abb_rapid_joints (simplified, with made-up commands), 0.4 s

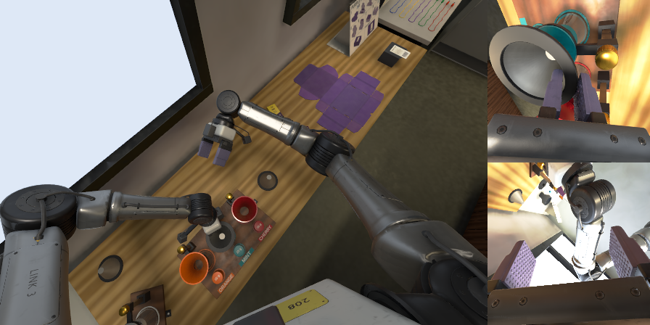R joints 50 17 -57 74 116 -96 -47, 465 -2 414, -69 62 -38, -69 -40 60, 94. L joints 74 20 -128 111 71 -53 -163, 285 70 223, -24 -4 -97, 96 16 -25, 18. Torso joints 639. Base. Head -20 69. Camera 213 -19 963, 34 -12 -93, -34 -94 0
T_ROB_R: MoveAbsJ [50.1,16.8,-57.1,73.6,116.1,-95.5,-46.8], v10, fine, tool0;
T_ROB_R: g_MoveTo 94.0;
T_ROB_L: MoveAbsJ [73.5,20.2,-127.9,111.3,70.8,-52.9,-162.8], v10, fine, tool0;
T_ROB_L: g_MoveTo 18.0;
Set_torso [639.5];
Set_base [0.0,0.0,0.0];
Set_head [-20.0,68.8];

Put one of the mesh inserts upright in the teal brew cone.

T_ROB_L: MoveAbsJ [73.4,20.2,-128.0,111.3,70.7,-52.9,-162.8], v10, fine, tool0;
T_ROB_L: g_MoveTo 32.0;
Set_base [0.0,0.1,0.0];
Set_head [-19.9,68.8];
